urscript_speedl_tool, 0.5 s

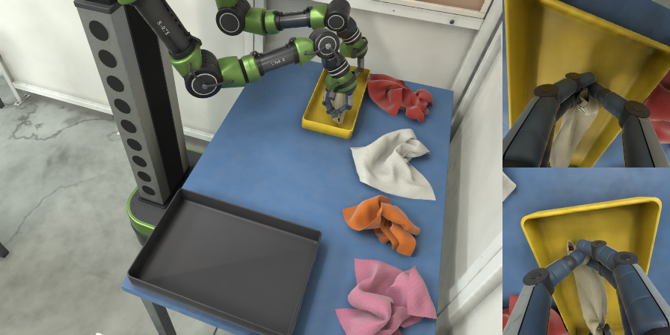R 259 835 957, -2 100 1, -92 -2 39, 0, tips 0 -7 145, 12 -3 145, -12 4 147. L 334 854 1163, -2 100 0, 99 2 -12, 0, tips 0 7 145, 12 2 146, -12 -5 147. Base. Camera 892, 0 75 66, 100 0 0

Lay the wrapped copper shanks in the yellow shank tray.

speedl(in_tool([0.001, 0.012, 0.022, 0.00, 0.00, 0.00]), a=5) # right
rq_move(255) # right
set_thumb([0.000, 0.000, 0.000]) # right
set_index([0.000, 0.000, 0.000]) # right
set_middle([0.000, 0.000, 0.000]) # right
speedl(in_tool([0.001, -0.007, 0.013, 0.00, 0.00, 0.00]), a=5) # left
rq_move(255) # left
set_thumb([0.000, 0.000, 0.000]) # left
set_index([0.000, 0.000, 0.000]) # left
set_middle([0.000, 0.000, 0.000]) # left
set_base([0.000, 0.000, 0.000])
